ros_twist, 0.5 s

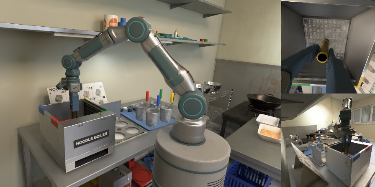R 450 443 231, -1 0 -100, 100 -1 -1, 27. Base. Camera -539 642 602, 82 -51 -27, -51 -86 6

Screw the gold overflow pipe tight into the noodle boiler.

twist: {linear: {x: -0.003, y: -0.008, z: 0.001}, angular: {x: 0.00, y: 0.00, z: -0.67}}
gripper: {position: 0.041}
cmd_vel: {linear: {x: 0.000, y: 0.000}, angular: {z: 0.000}}
